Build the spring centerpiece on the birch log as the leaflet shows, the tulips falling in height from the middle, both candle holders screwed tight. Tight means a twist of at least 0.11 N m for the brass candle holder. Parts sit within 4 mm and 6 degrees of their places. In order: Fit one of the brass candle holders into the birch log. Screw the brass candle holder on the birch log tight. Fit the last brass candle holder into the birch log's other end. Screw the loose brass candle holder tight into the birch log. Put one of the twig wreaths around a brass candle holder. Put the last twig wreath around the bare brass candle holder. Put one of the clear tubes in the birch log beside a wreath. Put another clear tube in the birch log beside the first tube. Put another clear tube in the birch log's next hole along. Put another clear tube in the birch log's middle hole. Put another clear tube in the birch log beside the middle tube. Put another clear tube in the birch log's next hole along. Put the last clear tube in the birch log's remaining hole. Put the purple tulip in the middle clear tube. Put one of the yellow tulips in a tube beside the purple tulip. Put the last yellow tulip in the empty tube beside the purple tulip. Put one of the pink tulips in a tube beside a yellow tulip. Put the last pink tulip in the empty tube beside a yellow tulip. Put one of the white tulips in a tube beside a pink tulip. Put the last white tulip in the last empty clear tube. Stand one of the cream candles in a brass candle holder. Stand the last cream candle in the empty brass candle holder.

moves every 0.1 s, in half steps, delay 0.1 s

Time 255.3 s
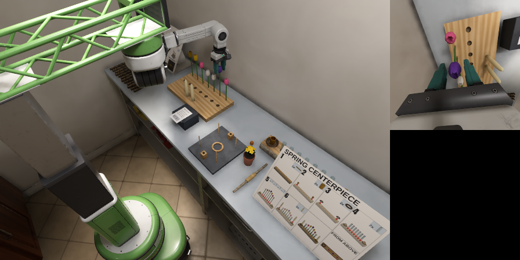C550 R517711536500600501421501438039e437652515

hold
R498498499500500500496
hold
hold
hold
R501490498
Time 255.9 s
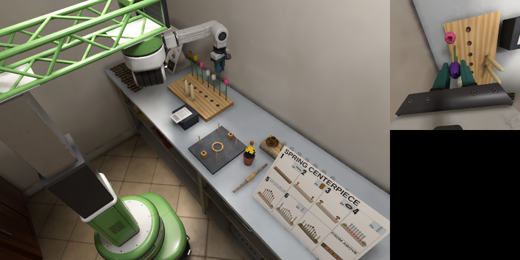C550 R517711536500600501421501438028e437652515

R501478498
R500462500e500474506
R501448498e499466508
R498428493e497458509
R497412482
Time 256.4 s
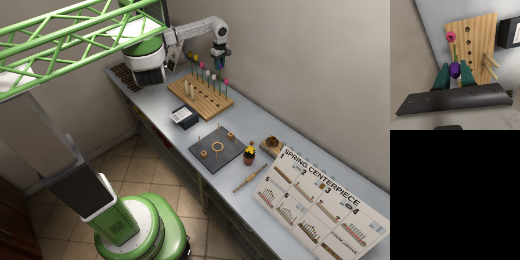C550 R517704536500600501421501438028e437647516

R493406458
R488414429
R485440398499500502500e484466503
R489466380e493478502
R507486370e520496502
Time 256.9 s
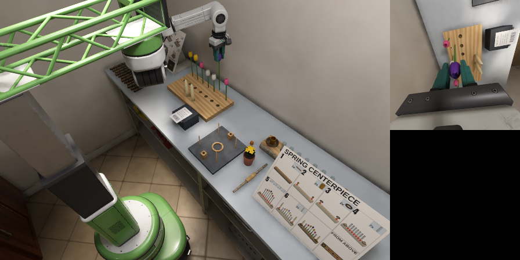C550 R516683525501600501421501438028e434637518

R531494369497500501500e553502505
R555496373e587500505
R572496378497500501500e609492502
R583494384e624470495
R589496390e629450486
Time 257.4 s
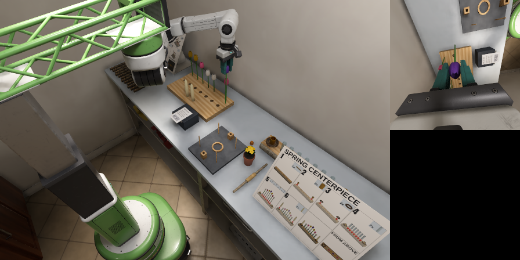C550 R525680488499600501421499438028e450636518

R593494396e636460471
R597494399498500499500e633484460
R600494400e631490448
R602496403500500500500e628494437
R603496404e623492427
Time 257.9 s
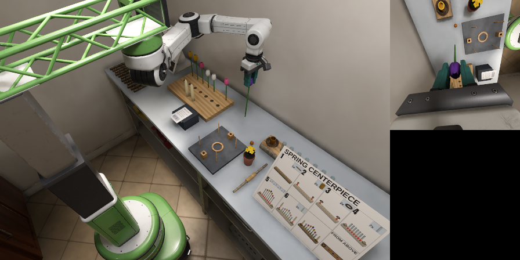C550 R550678461498600500421498438028e485628510

R603494404500500500500e616490418
R603494406e605492411
R603494404e600494402
R602496403e593492392
R600494402e582492386
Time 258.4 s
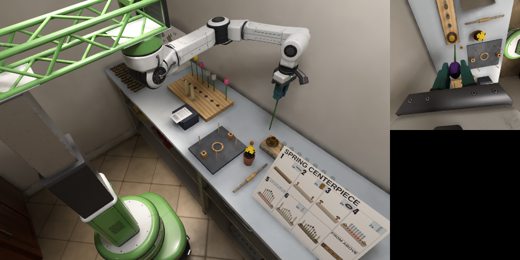C550 R577677435497600500422497438028e516626487

R597494399500500500500
R593496396
R584500397e551486359
R572504404
R552512427
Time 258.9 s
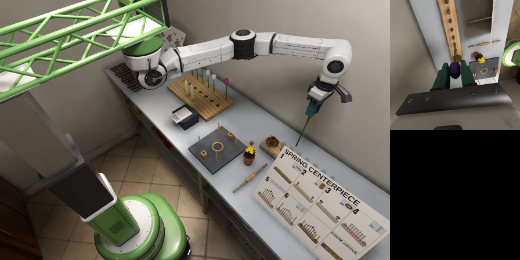C550 R602676407495600499422496438028e535623452

R532522454
R519520481
R508512494
hold
hold
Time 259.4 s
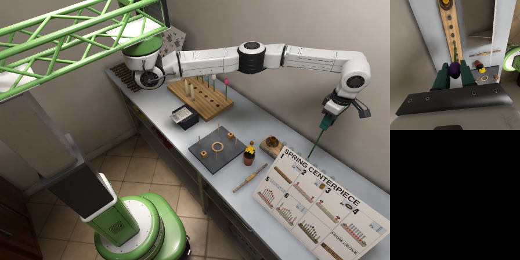C550 R610680396496600500422497438028e538624433

hold
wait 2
R499506502499500497500
R501512504
R501520504
R499526502
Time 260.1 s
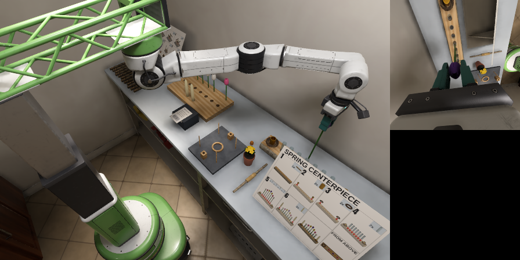C550 R610681396498600499422498438028e538625435

R499536502
R500544500
R500560500
R498568499
R500570500
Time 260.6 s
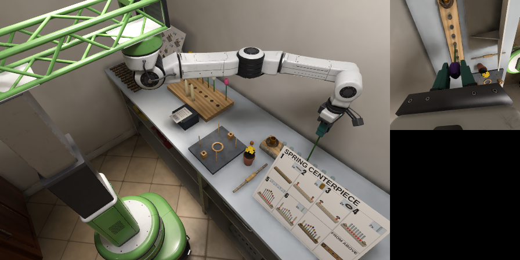C550 R610692396497600499421497438028e538631435

R500564500
R500548500
R500532500
hold
R498504499
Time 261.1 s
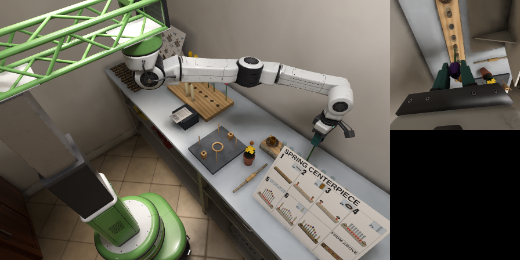C550 R610707397498600499422497438028e537639432

hold
hold
hold
R500500500500500500514
hold
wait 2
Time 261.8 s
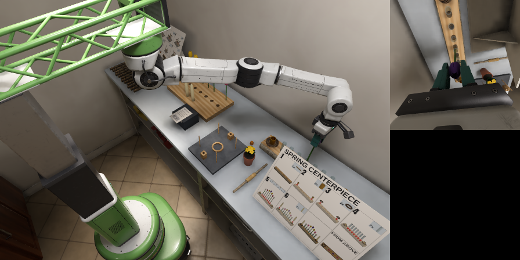C550 R610708397498600499422497438028e537640432

hold
hold
R498492499
R498480499
R500464500
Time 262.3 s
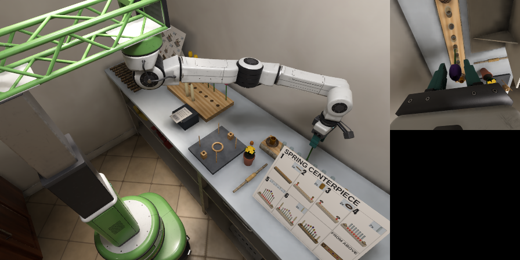C550 R610708396498600499422497438042e537640433

R500450500e504468508
R495436509
R484428524
R464434551
R444446580e471478625
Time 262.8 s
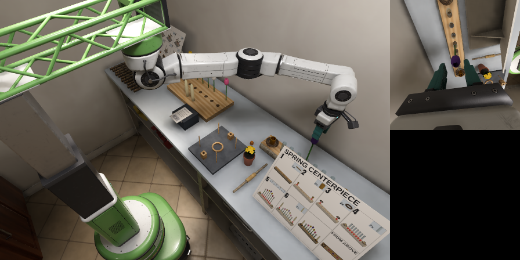C550 R609694399498600499422498438042e538632439

R428464603e458486640
R421478611e443492639
R420490615e431498633
R420494615e424504620
R418500614e420504608
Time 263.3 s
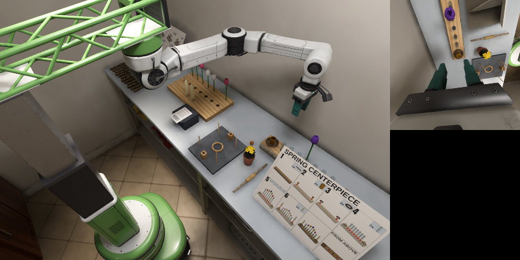C550 R591685424499600499421498438042e525628474

R420504615500500500500e412504601
R419506617e403508594
R419506617e401508583
R420504615e398506574
R420504615e394502566
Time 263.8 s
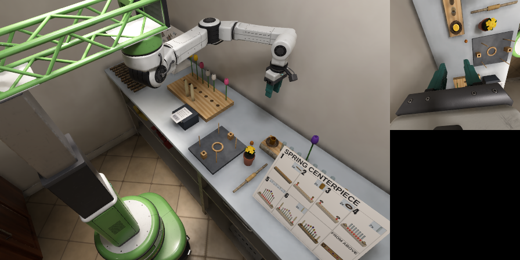C550 R571685452499600499422499438042e501630501

R418506614e391504557
R420504615e389504548
R421504613e393500538
R421506613500500500500
R421502613e394528520
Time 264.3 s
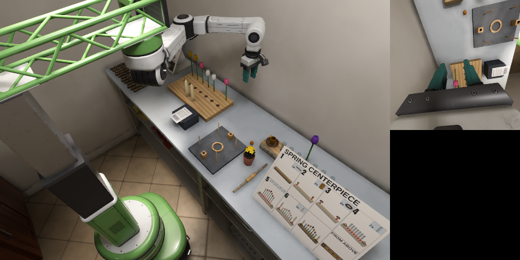C550 R548687486499600499422499438042e471631515

R420504615e401534512
R420506615502500501500e403526506
R420504615
R423502613
R423504613e425494496
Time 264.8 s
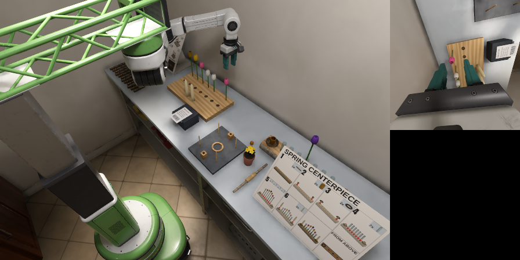C550 R529688513500600499421499438042e445637518

R421504613e435504493
R420504615e444506492
R421506613501500498500e456500494
R421504613
R421504613
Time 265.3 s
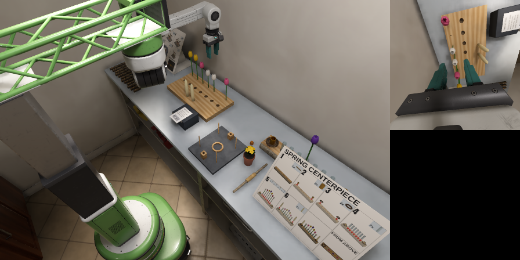C550 R505689547500600499421499438042e429637517

R423508613
R423516613
R423522612
R428532605
R434546596
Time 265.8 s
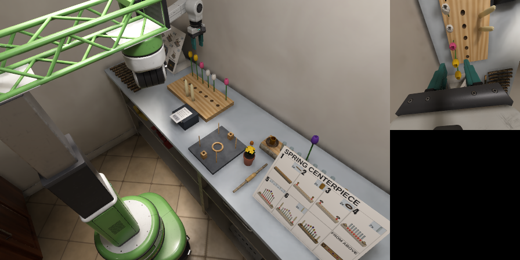C550 R484693577501600499421500438042e428637517

R451554572
R473552544
R489538520
R497524508
R501510503
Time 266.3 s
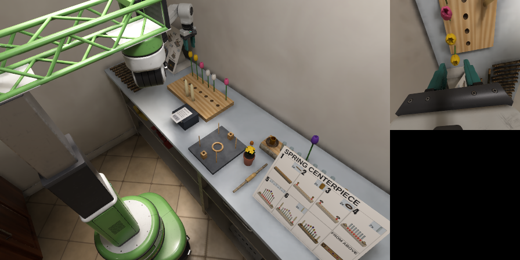C550 R473705593501600499421500438042e439640518

hold
hold
hold
hold
hold
R498506499
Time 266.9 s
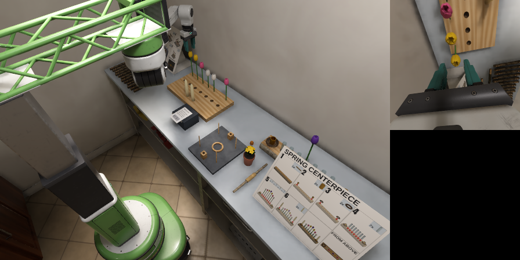C550 R473706593500600500421500438042e440640518

R498516499502500501500
R499530497
R499542497
R498544499
R500538500
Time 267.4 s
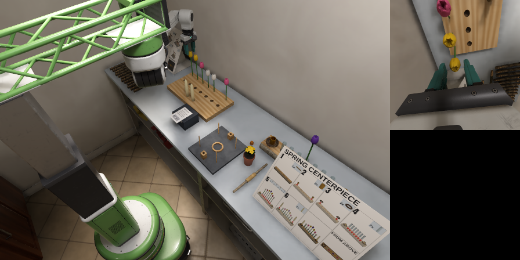C550 R472712593500600500421500438042e440643517

R501524498
R502512501
hold
R500500500
hold
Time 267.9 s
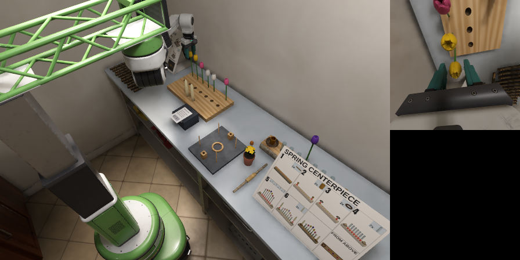C550 R472718593500600500421500438042e443646517

R499500497500500500484
hold
R500498500
hold
hold
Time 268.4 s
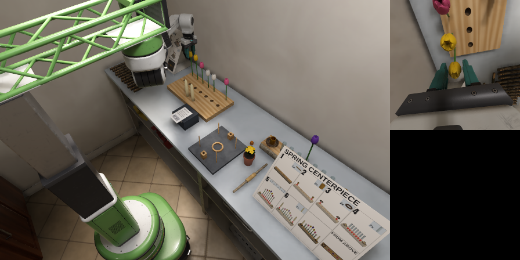C550 R472718593500600500421500438032e442646517

hold
hold
R500500500500500500497
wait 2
R500490500
R498478499
R498462499
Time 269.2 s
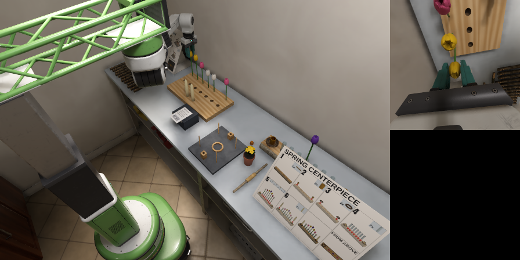C550 R472718593500600500421500438028e443646517

R499450497
R500432487500508500500
R497422476500516500500e446470499
R493430451500520500500e422476493
R490444427500524500500e404488483
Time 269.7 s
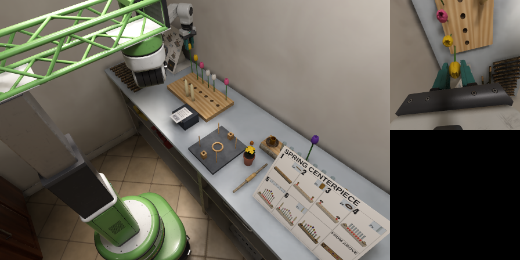C550 R472701590500600501417501444028e434640517

R489462406498528499500
R492476392498534499500
R510488381498540499500
R533490376498544499500e451510477
R553490377497548501500e477506488
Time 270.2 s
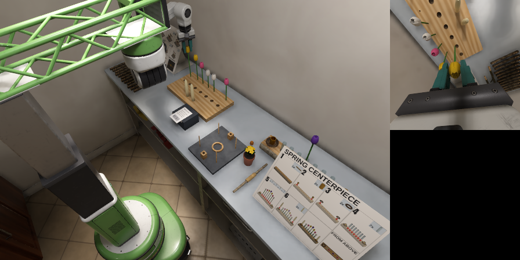C550 R472693563501600502404501472028e409641510

R565490380497552501500e500502500
R574492385498554499500e516502508
R579490387498556499500
R584490391498558499500
R588490394498560499500
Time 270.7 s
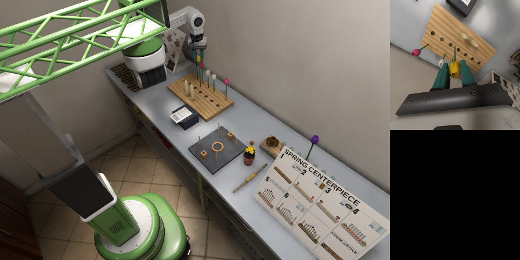C550 R490690532501600501402500520028e409642510

R587490396498562499500e574494524
R587490396498562499500e580490524
R588490399498562499500e592492522
R590490401498562499500e601490519
R591488404498562499500
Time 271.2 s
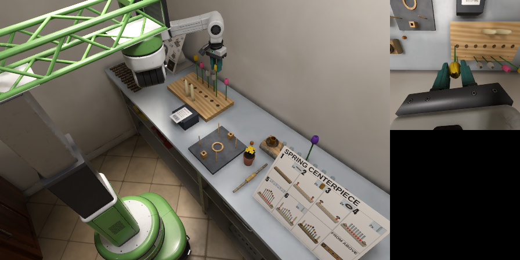C550 R514687505501600500428501570028e429641516

R590490406500560500500
R590490406501560498500
R591490404499562497500e620488489
R591488402498562499500e625482480
R593488402498560499500e626484470
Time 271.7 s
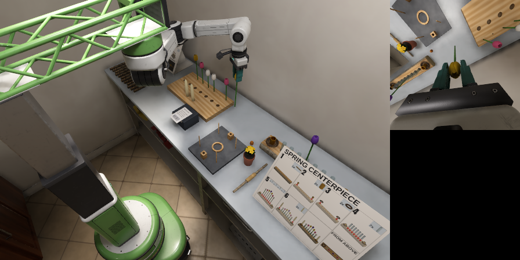C550 R535685482501600499472501596028e461638517

R593490404500558500500e625484459
R591490404501556498500e617486452
R591490402499556497500e617488440
R591488402498554499500e608486435
R591488402498550499500e605484425
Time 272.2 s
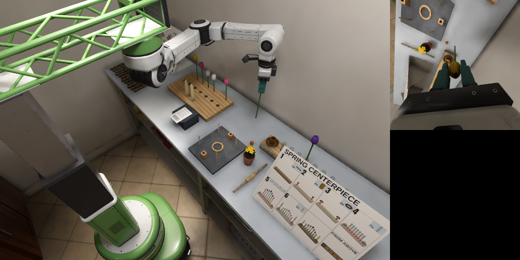C550 R560682456500600498525502597028e494634505

R590488401501548498500e599482417
R590488401501544498500e591484410
R590488401501542498500e586486400
R588490400501538498500e580484392
R584492397499534497500e572486385
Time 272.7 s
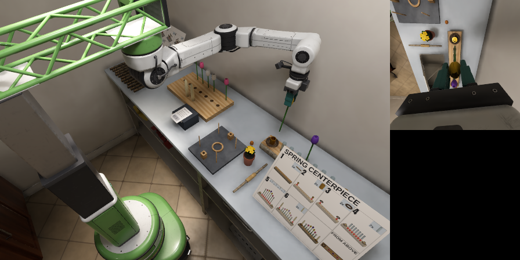C550 R587679427499600498567503574028e520630481

R576500405499524497500e561490385
R564516416501514498500
R543534440501506498500
R523540468
R511534491
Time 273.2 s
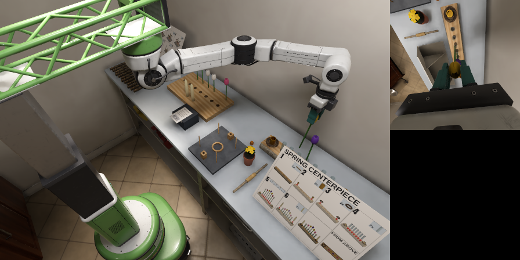C550 R602682406498600498579503562028e535628453

R505520497
hold
R499502502
R499500502
hold
